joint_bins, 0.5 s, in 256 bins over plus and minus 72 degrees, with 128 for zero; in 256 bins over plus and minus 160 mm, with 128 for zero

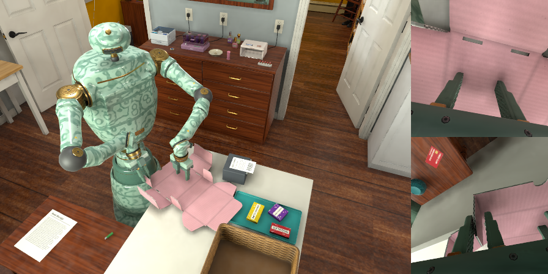R joints 87 34 -123 134 59 -96 143, 359 -139 42, 44 0 -90, -2 100 -1, 19. L joints 79 10 -99 81 100 -90 13, 456 9 15, 0 0 -100, 100 3 0, 54. Torso joints 327. Base. Camera 1188 -603 1088, -52 55 -66, 73 68 -1

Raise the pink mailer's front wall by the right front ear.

128 129 128 128 127 129 128 26 128 128 128 128 128 128 128 127 128 128 128 128
